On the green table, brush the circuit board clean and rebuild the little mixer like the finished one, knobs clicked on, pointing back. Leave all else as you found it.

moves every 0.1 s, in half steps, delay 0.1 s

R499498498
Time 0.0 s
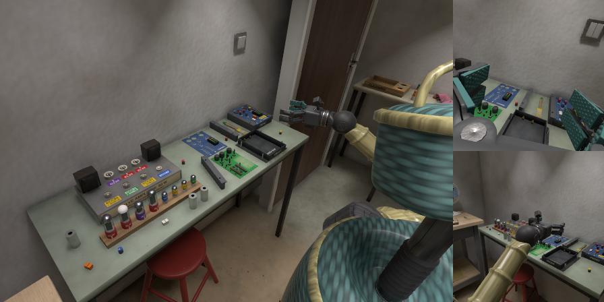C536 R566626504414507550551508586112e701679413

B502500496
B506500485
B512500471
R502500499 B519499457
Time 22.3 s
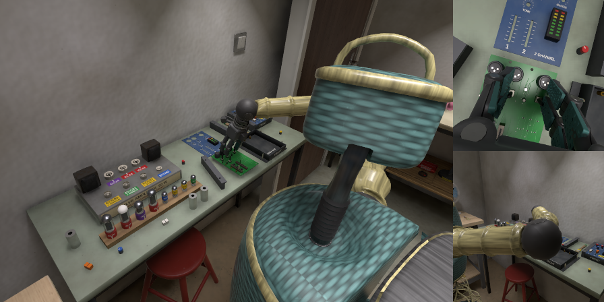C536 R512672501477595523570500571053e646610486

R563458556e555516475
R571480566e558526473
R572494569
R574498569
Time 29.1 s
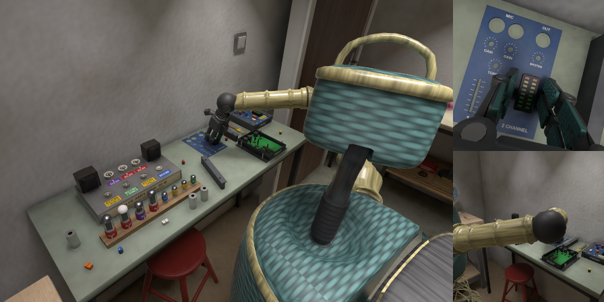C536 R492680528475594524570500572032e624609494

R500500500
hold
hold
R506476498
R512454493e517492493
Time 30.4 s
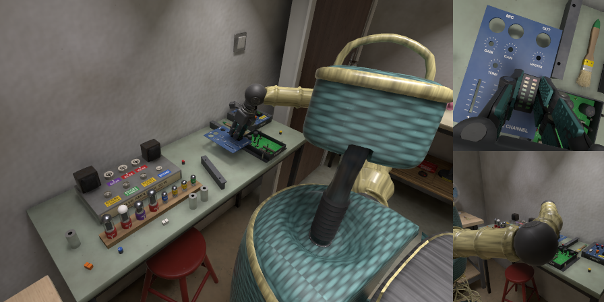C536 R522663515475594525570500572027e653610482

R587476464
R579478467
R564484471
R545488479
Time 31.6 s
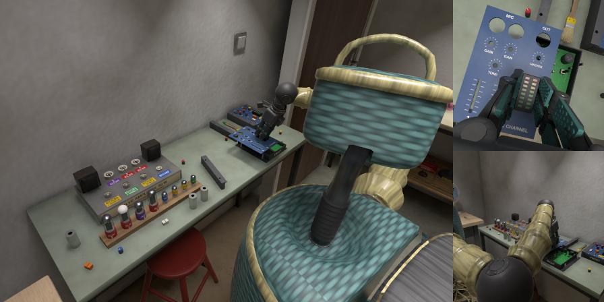C536 R550659511475594524570500572027e678622467

R554518557
R543514547
R527512528
R512514512
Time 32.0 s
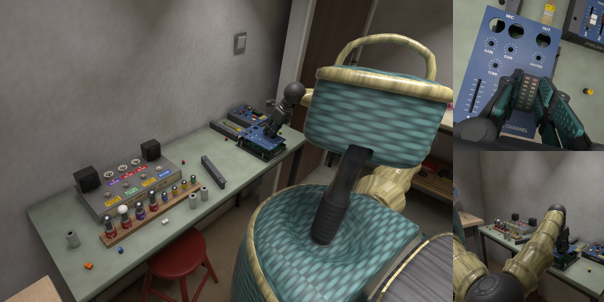C536 R561663523475594523570501572027e684628463

R503516503
R500518500
R499518498
R498516496
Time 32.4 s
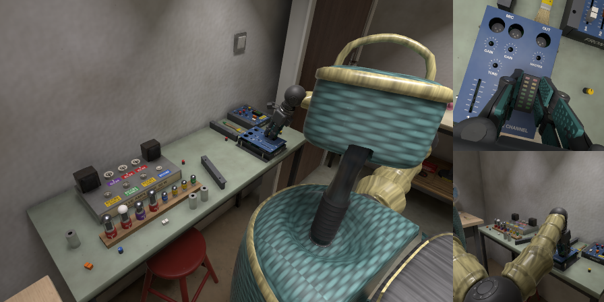C536 R562667524475594524570500572027e685630462

R499516498
R499514498
R497508499
hold
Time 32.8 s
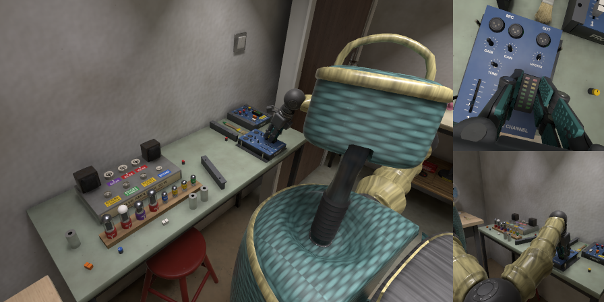C536 R562671524475594524570500572027e685630461

hold
R500502500
R500498500
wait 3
R497500499500500500510
R497500499500500500509
hold
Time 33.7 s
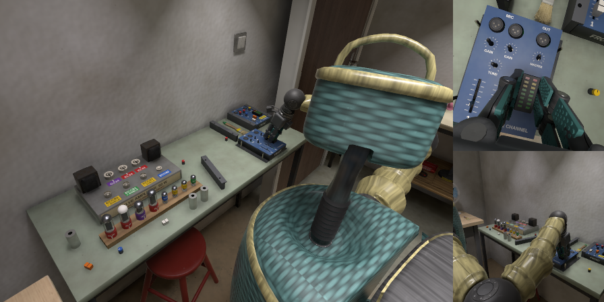C536 R561671524475594524570500572029e685630462

R499498498
R499496498
R499476498
R496452502500500500503
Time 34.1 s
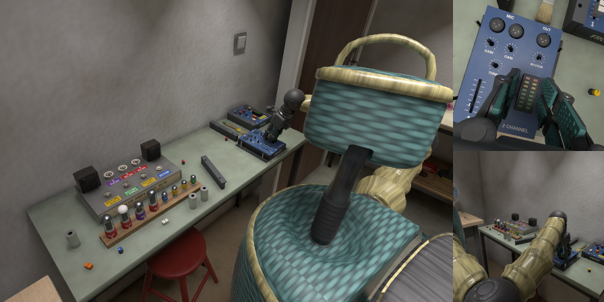C536 R561671524475594524570500572036e685630462

R467454514
R432470529499500498505
R409490542498500494500
R404504545495500493500
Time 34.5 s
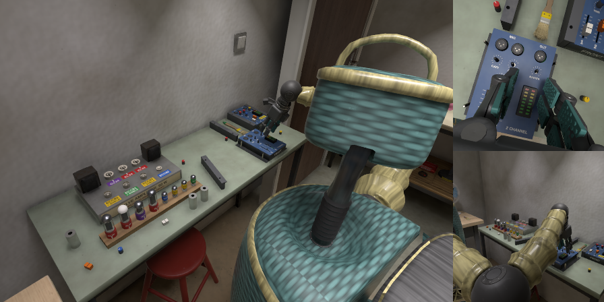C536 R554662527475594524570500572042e678623467

R403510543493500494503
R403510543492502490504
R401510544488502488500e377454558
R399510544485500485500e365464556
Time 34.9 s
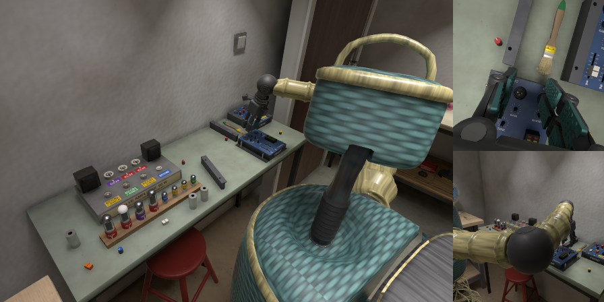C536 R534664537481597518570500571046e656610481

R406512544484500483500
R411510542484500483500
R426508531487500484500
R444506521488500488500
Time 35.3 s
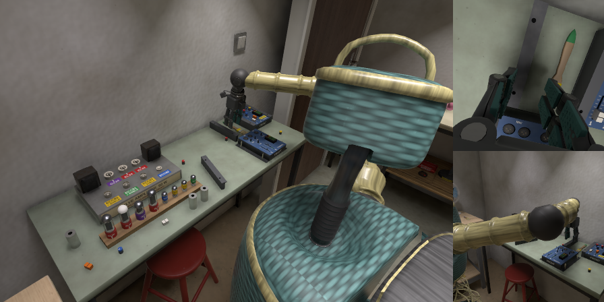C536 R514666547494600506570500571046e625603492

R470502512492500492500
hold
hold
hold
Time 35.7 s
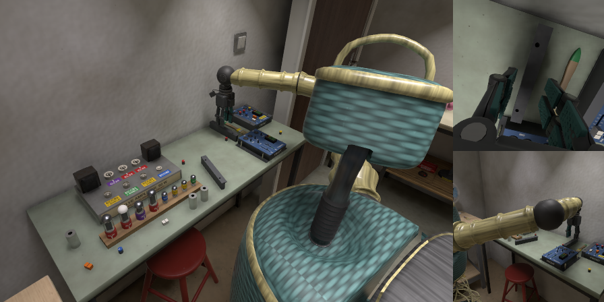C536 R506667550501600499570500571046e612602494

R500516500502500499495
R500532500502500499494
R501536497
R501528497
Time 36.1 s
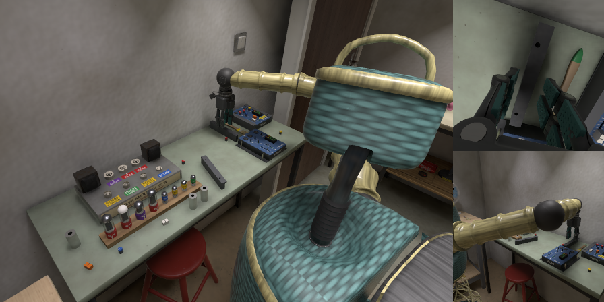C536 R506671550501600500570499571040e612603495

R499514498
R499504498
hold
R500500500500500500474
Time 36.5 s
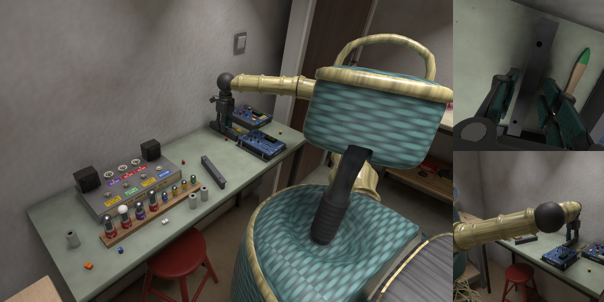C536 R506675550501600500570499571040e612604495

hold
hold
R499498498
hold
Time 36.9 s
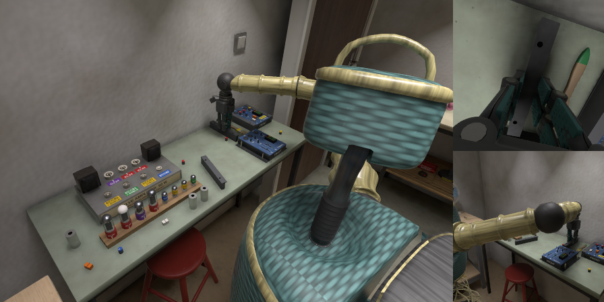C536 R506675550501600500570499571023e612604495

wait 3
R499468498
R499438498
R501414493
R510414483
